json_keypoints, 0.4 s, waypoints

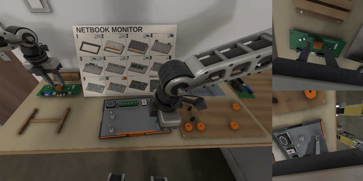R 300 -65 897, 0 0 -100, -99 -15 0, 11. L 469 406 906, 0 0 -100, 9 -100 0, 41. Base. Head 4 47. Camera 119 5 1255, 68 4 -73, 7 -100 0
{"right": {"points": [299.4, -64.9, 1017.0, 315.2, -62.9, 897.0, 284.1, -67.6, 896.9]}, "left": {"points": [468.3, 406.4, 1026.0, 471.7, 375.7, 906.1, 465.9, 436.4, 905.9]}, "base": [0.0, 0.0, 0.000], "head": [0.066, 0.821]}

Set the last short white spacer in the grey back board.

{"right": {"points": [299.2, -65.2, 1003.1, 313.9, -63.4, 883.2, 285.4, -67.7, 883.1]}}
